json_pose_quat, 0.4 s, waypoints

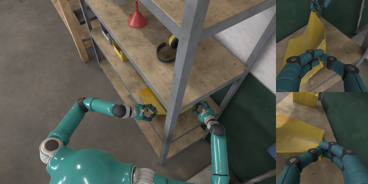R 644 -436 664, 80 41 -43, 57 -73 38, 0, tips 0 -4 143, 12 2 144, -12 8 146. L 528 -201 663, 42 -70 -58, -90 -25 -35, 0, tips 0 5 143, 12 -5 144, -12 -10 146. Camera -5 -294 1737, 51 17 -84, 26 -97 -4
{"right": {"position": [0.644, -0.436, 0.664], "rotation": [0.012, -0.759, -0.370, -0.536], "gripper": 0.000, "thumb": [0.000, -0.004, 0.143], "index": [0.012, 0.002, 0.144], "middle": [-0.012, 0.008, 0.146]}, "left": {"position": [0.528, -0.201, 0.663], "rotation": [0.130, 0.659, -0.597, 0.438], "gripper": 0.000, "thumb": [0.000, 0.005, 0.143], "index": [0.012, -0.005, 0.144], "middle": [-0.012, -0.010, 0.146]}}

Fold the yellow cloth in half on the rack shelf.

{"right": {"position": [0.610, -0.460, 0.689], "rotation": [0.003, -0.752, -0.356, -0.555], "thumb": [0.000, 0.006, 0.137], "index": [0.012, -0.005, 0.140], "middle": [-0.012, -0.006, 0.140]}, "left": {"position": [0.495, -0.224, 0.687], "rotation": [0.140, 0.646, -0.598, 0.454], "thumb": [0.000, 0.002, 0.142], "index": [0.012, -0.004, 0.145], "middle": [-0.012, -0.005, 0.144]}}
